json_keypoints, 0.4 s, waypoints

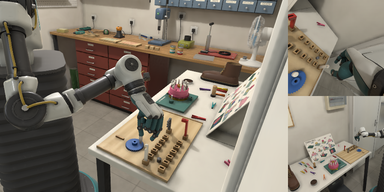R 343 -485 133, -21 -14 -97, 57 -82 0, 13, tips 15 27 124, 15 67 125, 6 44 74, -10 41 66, -21 40 59. Base. Camera 99 -955 535, 39 81 -45, 91 -41 5
{"arm": {"points": [367.9, -467.9, 248.7, 333.4, -471.5, 132.7, 352.2, -498.7, 132.6], "thumb": [14.7, 27.1, 124.4], "index": [15.0, 66.9, 125.3], "middle": [6.1, 43.5, 74.3], "ring": [-9.6, 40.5, 66.0], "little": [-21.0, 39.5, 59.4]}, "base": [0.0, 0.0, 0.000]}

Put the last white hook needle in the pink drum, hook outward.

{"arm": {"points": [369.0, -467.4, 209.6, 336.5, -473.8, 93.5, 351.4, -495.6, 93.5], "thumb": [14.7, 32.1, 124.4], "index": [15.0, 61.9, 125.3], "middle": [6.0, 43.7, 74.6], "ring": [-9.6, 40.5, 66.1], "little": [-21.7, 39.5, 59.6]}, "base": [-0.1, 0.0, -0.001]}
